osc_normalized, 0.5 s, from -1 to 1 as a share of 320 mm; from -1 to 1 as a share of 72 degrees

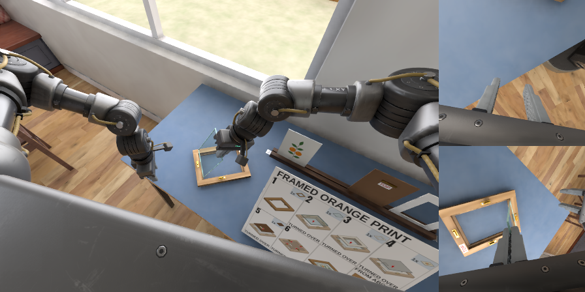R 439 100 187, -7 42 -90, -46 79 40, 2. L 354 337 81, 0 0 -100, -90 -44 0, 40. Base. Camera 118 18 745, 53 14 -84, 26 -97 0

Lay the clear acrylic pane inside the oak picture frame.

[-0.011, 0.003, -0.046, 0.000, 0.000, 0.000, 1.00, 0.000, 0.000, 0.000, 0.000, 0.000, 0.000, 0.27, 0.000, 0.000, 0.000]
